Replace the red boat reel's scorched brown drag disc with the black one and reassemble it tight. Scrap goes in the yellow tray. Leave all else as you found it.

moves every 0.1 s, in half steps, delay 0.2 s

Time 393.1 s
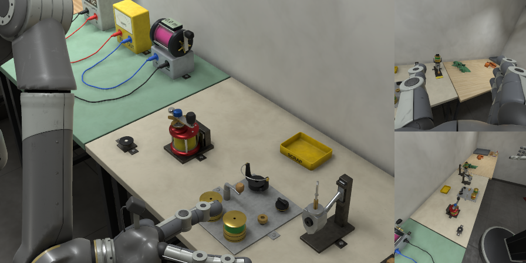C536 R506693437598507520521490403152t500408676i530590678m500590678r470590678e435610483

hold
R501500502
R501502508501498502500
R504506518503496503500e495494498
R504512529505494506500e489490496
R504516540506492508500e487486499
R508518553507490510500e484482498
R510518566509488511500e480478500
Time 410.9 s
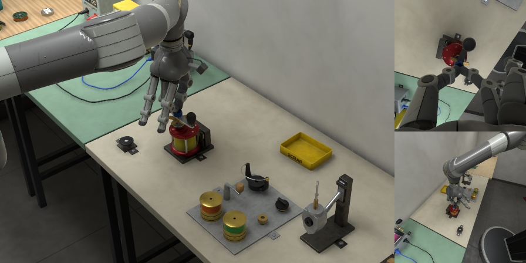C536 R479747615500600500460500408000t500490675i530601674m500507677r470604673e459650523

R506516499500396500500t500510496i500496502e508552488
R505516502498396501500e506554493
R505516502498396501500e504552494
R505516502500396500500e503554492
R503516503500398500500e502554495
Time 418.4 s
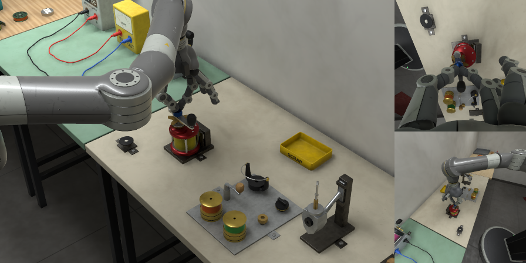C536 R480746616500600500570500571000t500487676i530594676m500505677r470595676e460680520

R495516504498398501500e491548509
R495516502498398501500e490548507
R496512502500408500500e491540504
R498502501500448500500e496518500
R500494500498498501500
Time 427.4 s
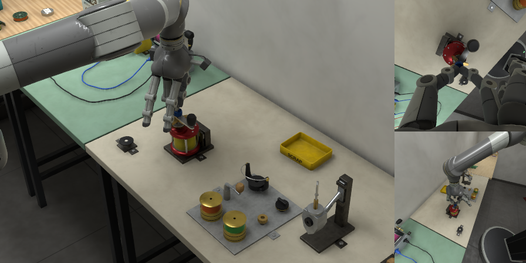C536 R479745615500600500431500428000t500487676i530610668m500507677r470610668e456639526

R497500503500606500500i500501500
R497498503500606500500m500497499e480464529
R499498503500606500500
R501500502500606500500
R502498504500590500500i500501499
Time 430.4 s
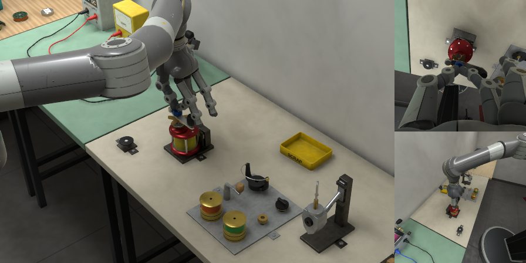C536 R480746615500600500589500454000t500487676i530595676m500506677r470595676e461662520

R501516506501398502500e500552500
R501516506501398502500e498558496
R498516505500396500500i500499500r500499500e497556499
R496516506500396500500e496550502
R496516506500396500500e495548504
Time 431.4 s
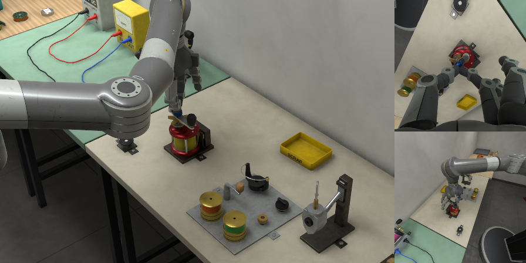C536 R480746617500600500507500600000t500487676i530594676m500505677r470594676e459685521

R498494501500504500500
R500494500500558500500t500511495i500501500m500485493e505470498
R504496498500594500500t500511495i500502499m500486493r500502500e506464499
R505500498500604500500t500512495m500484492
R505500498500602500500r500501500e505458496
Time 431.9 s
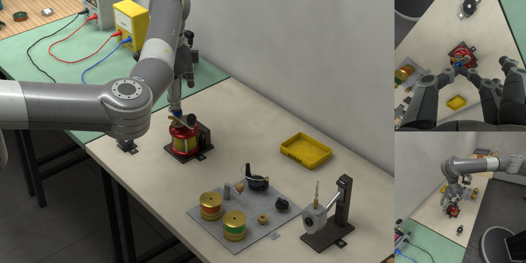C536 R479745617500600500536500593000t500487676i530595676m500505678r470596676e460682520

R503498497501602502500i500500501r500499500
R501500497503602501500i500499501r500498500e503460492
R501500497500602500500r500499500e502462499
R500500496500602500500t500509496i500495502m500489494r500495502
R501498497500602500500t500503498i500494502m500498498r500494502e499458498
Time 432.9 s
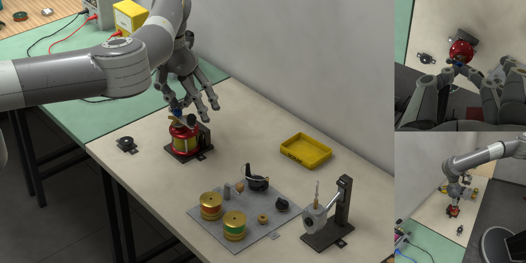C536 R480745615500600500578500437000t500487676i530601673m500507678r470602673e460657520

R496498500500606500500i500505497e491454510
R496498500500606500500r500503498
R497500499500606500500i500502499
R498500501500606500500e486456517
R496498502500608500500
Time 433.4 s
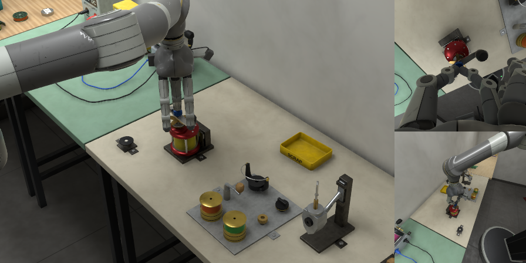C536 R479745615500600500486500401000t500487676i530609668m500507677r470609668e458644524

R496500502500608500500e484458523
R497498503500606500500
R499500503500606500500
R499500503500606500500t500502499e479462527
R499500503500606500500
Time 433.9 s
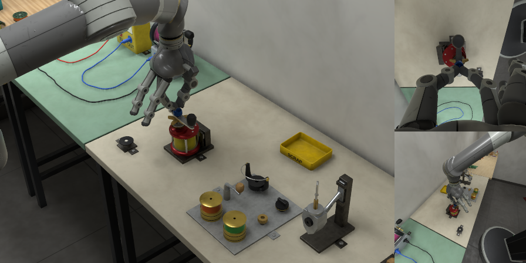C536 R478745616500600500408500462000t500487676i530610668m500507677r470610668e452631531

R501500502500606500500
R502498504500604500500e477470532
R499498503500570500500
R500500500500526500500
hold
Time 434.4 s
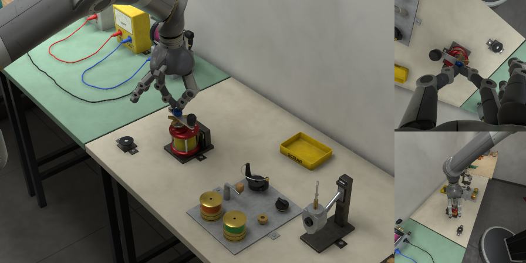C536 R479745617500600500414500550000t500486676i530610668m500507677r470610668e447623539

hold
R500510500
R499520498500492500500
R499516498500454500500
R500514496498412501500t500505498i500501499m500494499r500501499
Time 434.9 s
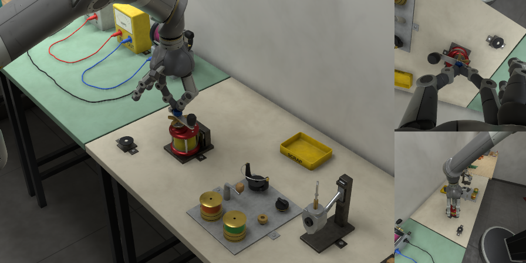C536 R478746617500600501411500546000t500486676i530610668m500506676r470610668e447624539

R501514493498394501500t500510496i500499501m500487495r500499501e527542468
R503514492500392500500t500513495i500494504m500483493r500494504e529546463
R504514494500392500500i500492505r500493505e527548466
R505514496500390500500t500513495i500492504m500482493r500492505e524550470
R506514495499390498500i500494503r500492504e521548473
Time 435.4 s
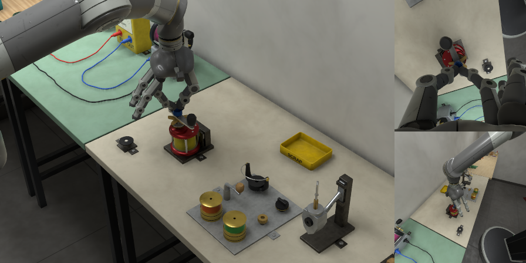C536 R478746616500600500413500450000t500486676i530604672m500506677r470605671e453633531

R507514497499392498500t500513495i500494503e520552476
R508514499500392500500t500514495i500494503r500495502e519554478
R508516499500392500500r500496502e517554479
R507516501500392500500e515556480
R507516501500392500500e513556485
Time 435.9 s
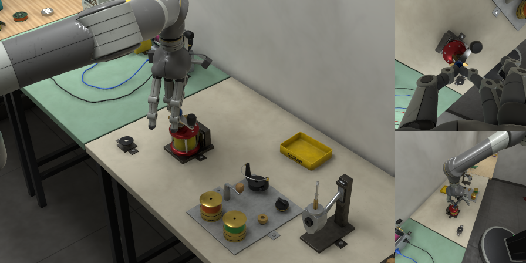C536 R479746615500600500489500401000t500487676i530596676m500506677r470597675e458645524

R508516503500394500500e511556484
R506516504500394500500e509558485
R506516504500396500500e507552490
R504516505500398500500e505550491
R502516505500396500500e505558496
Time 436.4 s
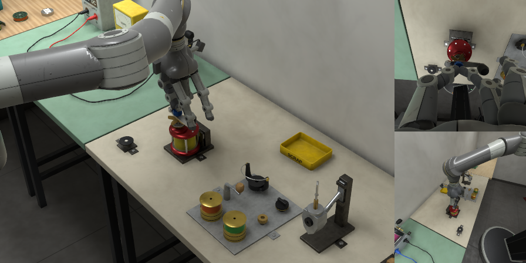C536 R480746615500600500578500438000t500487676i530595676m500506677r470595676e460658521

R502516505500396500500e503554497
R501516506501396502500
R499516507500396500500e500552500
R499516507500396500500e499554503
R498516505501398502500e497554499
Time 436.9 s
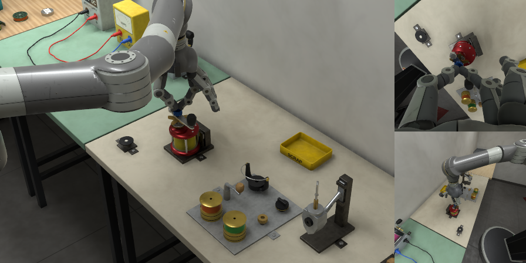C536 R480746616501600500591500540000t500487676i530595676m500505677r470595676e461670520

R496516506500396500500i500499500m500482492e496554500
R495516504500396500500e495552502
R495516502498396501500e494550505
R496516502498396501500e492550501
R498512501500414500500e494542505
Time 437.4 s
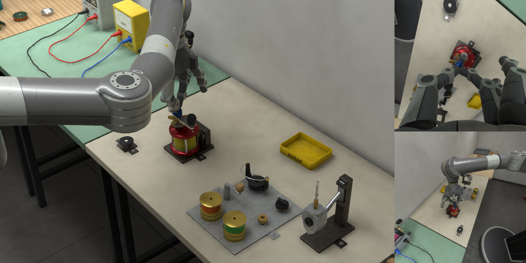C536 R480746617500600500526500596000t500487676i530594676m500504676r470595676e460681520

R498500501500454500500
R498494501m500485493
R500494500
hold
hold
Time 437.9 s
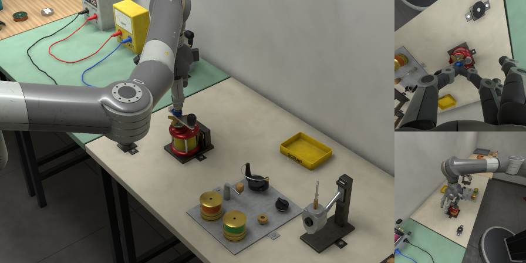C536 R479745617500600500486500599000t500487676i530594676m500505677r470595676e459685520

R500500500
R500500500500516500500t500511495i500502499m500486493r500501499
R501500497500554500500t500502497i500512494m500498497r500511494
R502500495500586500500t500489499i500522487m500514500r500517491e506464493
R501500497500598500500t500483500i500521487m500522501r500522486e505464496
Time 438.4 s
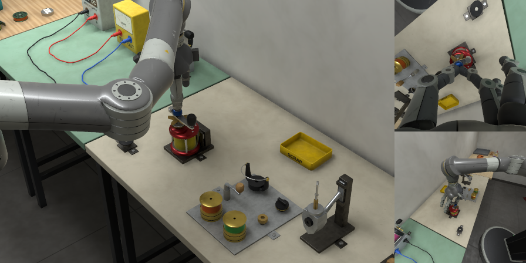C536 R479745617500600500514500599000t500486676i530601673m500506677r470601673e460682520

R500500500500600500500i500515489r500518487
R500498500500600500500i500510493r500513489e503458497
R501498497501598502500t500497500i500507495m500504500
R501500497501598502500t500499500i500504497r500504497e501464497
R502504499500582500500r500501500
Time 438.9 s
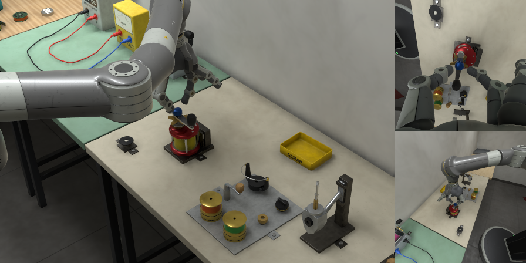C536 R480745616500600500589500545033t500471676i530624658m500527678r470623657e461671519

R500516500500544500500r500501500
R498524501
R500522500
R500514500
hold
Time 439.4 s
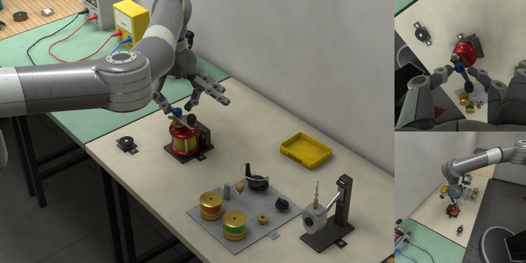C536 R480749616500600500598500517033t500471676i530625657m500527678r470625656e461668520

hold
hold
Rt500506500m500494500
Rm500489500
Rt500506500m500494500
Rt500502500m500495500
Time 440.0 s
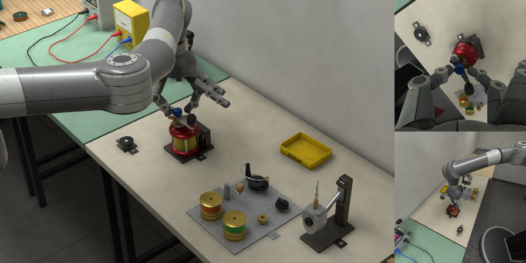C536 R480750616500600500598500518025t500474676i530625657m500522678r470625657e461669520

Rt500503499m500497499r500499501
Rt500506498i500497502m500493497r500497503
Rt500508497i500493506m500488496r500493506
Rt500508497i500493506m500489496r500491508
R500500500500484500500t500509497i500492506m500489496r500492506
R500500500500442500500i500492506r500492506e499534498
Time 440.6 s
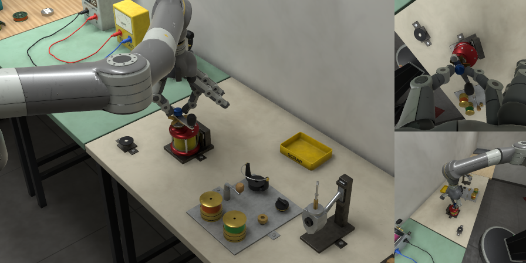C536 R480750616500600500598500518020t500476676i530619662m500519678r470619662e461669520

R501498502500408500500i500492506r500492506
R499500503500396500500i500492505r500492505e497544497
R498500501500396500500i500492505m500489496r500494504
R500500500500394500500e496540500
R500500500500410500500i500493504r500495503
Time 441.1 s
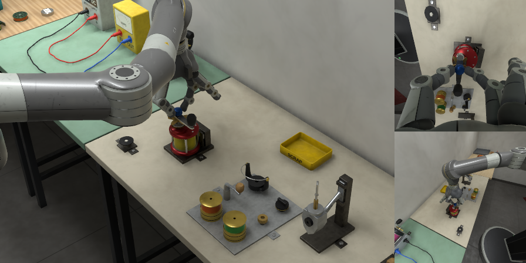C536 R479749616500600500564500577020t500476676i530608670m500519678r470607670e460679519

R498498501500448500500r500496502
R501492502499482498500
R501488502499496498500i500497501r500498501
R498484501500508500500r500497501e501490497
R497476499500530500500i500498501e503476497
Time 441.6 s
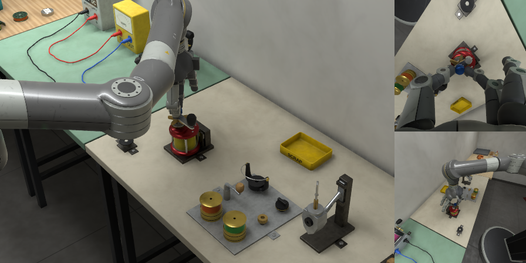C536 R480748616500600500514500599019t500476676i530600674m500519678r470602673e460682520

R499474498500540500500i500496501r500497501e504470498
R500484500500524500500r500496502
hold
hold
hold
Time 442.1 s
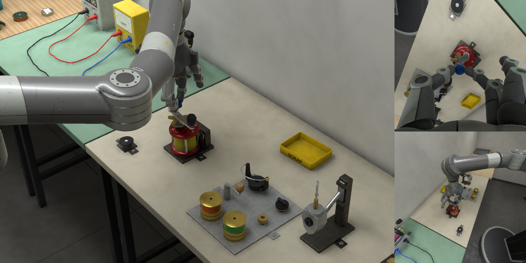C536 R479743616500600500534500594019t500476676i530594676m500519678r470597675e461677519

R499496512500504500500
R499494527500510500500
R497502547500520500500
R494512564500534500500
R492530576500548500500e488504576
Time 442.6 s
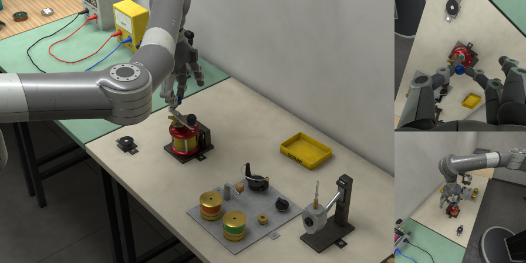C536 R479743622500600500542500591019t500476676i530594676m500519678r470596676e460676525

R493546578502556499500e484516577
R492560571502560499500e481518570
R493570562502562499500e478524564
R495578553501560497500e476534554
R496586541501558497500
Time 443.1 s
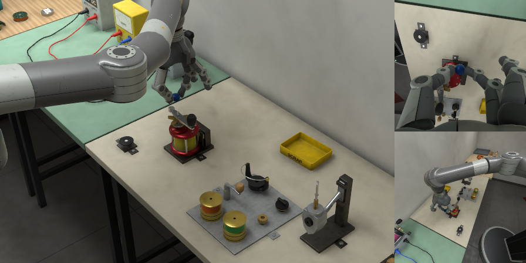C536 R477757642499600499582501557019t500476676i530594676m500519678r470596676e455679547

R498588529502552499500
R499584518502542499500
R500568509504528498500
R500550504503516497500
R500528500501508497500
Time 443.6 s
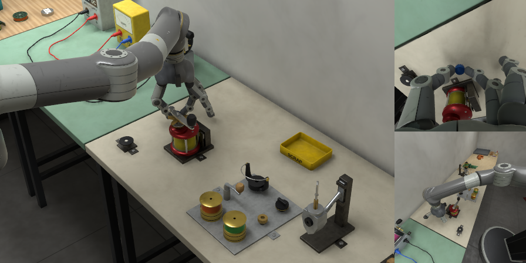C536 R476779649499600499599501517019t500476676i530594676m500519678r470596676e449688557

R500514500
R500506500
hold
hold
R500500500t500504499m500494498
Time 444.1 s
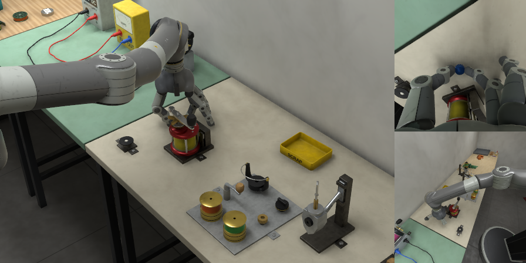C536 R476783650500600500599500514019t500477676i530594676m500519678r470596676e448690558

R500498500t500499500m500499500
Rt500498500m500501500
Rt500497500m500502500
R499492498t500497500m500504500
R501482497t500493500i500509496m500509500r500508496
R504464489500504500500t500493500i500519490m500509500r500517490
R506446480501508502500i500518490r500520487e520476471
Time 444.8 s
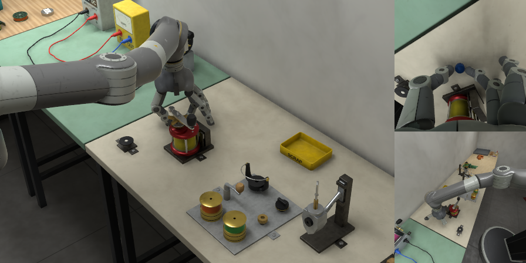C536 R476780649500600500599500513033t500470676i530599674m500526678r470600674e449689557

R509428465501516502500i500516489r500516489e527466457
R511420456500526500500i500513490r500512491e529452448
R513416450498536501500i500510492m500501500r500508494e526442445
R513416446499542503500i500506495r500506495e523438444
R517416444499542503500i500503498e519436444
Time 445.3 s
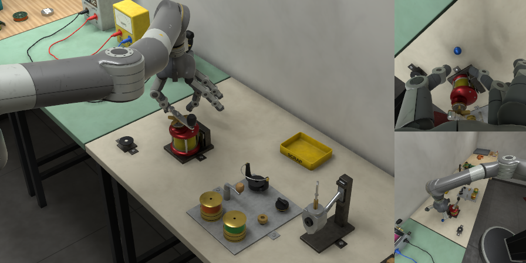C536 R479759638501600501599500489041t500467676i530622659m500531678r470622659e456677544

R516420443498542501500i500502499
R517422440498542501500
R517426435499542503500
R519430430499544503500e503442442
R520444427499544503500e499452439
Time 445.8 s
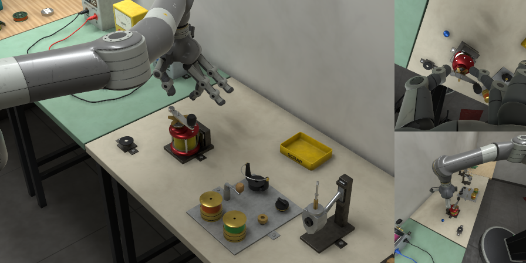C536 R484739623501600501589500454042t500467676i530625657m500531678r470624657e460658527

R519476430499540503500e498466442
R517510435498538501500e499482452
R514542452498532501500e501510462
R509562470498522501500
R505560487498512501500
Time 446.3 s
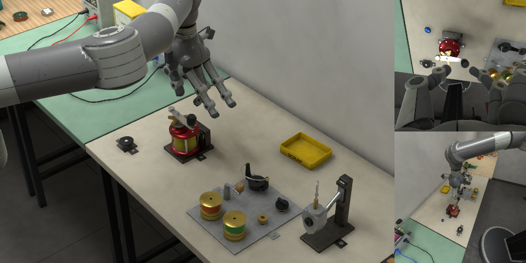C536 R489738605500600500564500423042t500467676i530624657m500531678r470624657e460652512

R502548495500504500500
R499528498
R499514498
R500506500
hold
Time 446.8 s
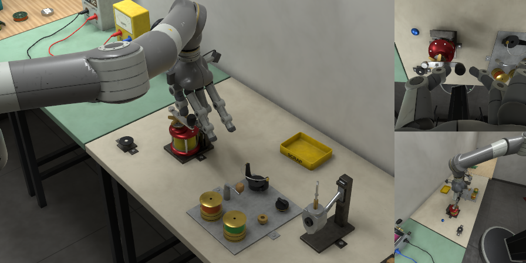C536 R489748603500600500562500421042t500467676i530624657m500531678r470624657e460657511

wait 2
Rt500509500m500491500
Rt500513500m500488500
Rt500513500m500488500
Rt500503499m500496499
Rt500505498i500498502m500491497r500496504
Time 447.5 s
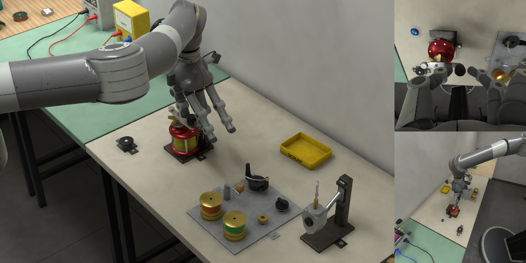C536 R489748603500600500562500421023t500476676i530624657m500523679r470624657e460657511

Rt500509496i500494505m500484494r500493506
Rt500511496i500490508m500482493r500493506
Rt500512496r500492506
R500498500i500492506m500483494r500492506
R498496501t500512496i500492505r500492506
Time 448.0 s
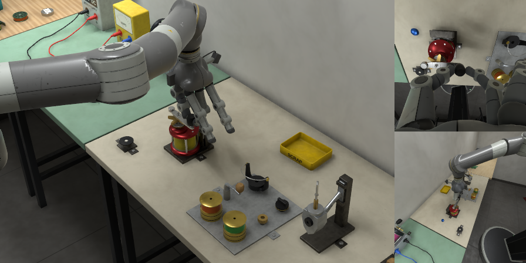C536 R489748604500600500562500421021t500476676i530617664m500521678r470618663e460657511

R498494501i500492505r500492505
R498494501i500492505r500492505
R498492501i500492505r500493504
R498490501i500492504r500493504
R499488503
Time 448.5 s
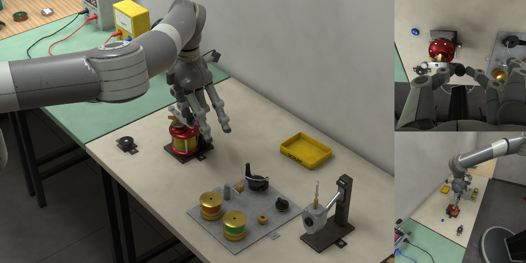C536 R489747604500600500562500421021t500477676i530604672m500521678r470605672e460656511

R500488500i500496502r500495502
R500486500i500496502
R500484500r500497501e499496498
R500482500r500496501e499496498
R500482500e499494498
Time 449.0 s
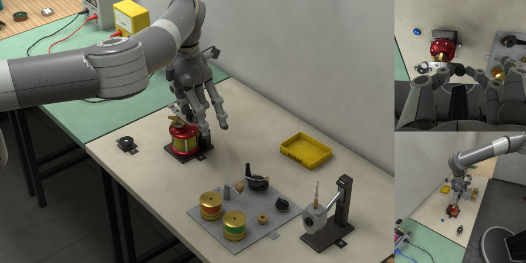C536 R489744604500600500562500421021t500477676i530597676m500521678r470598675e460655511

R500486500
R500494500
R500498500
hold
hold
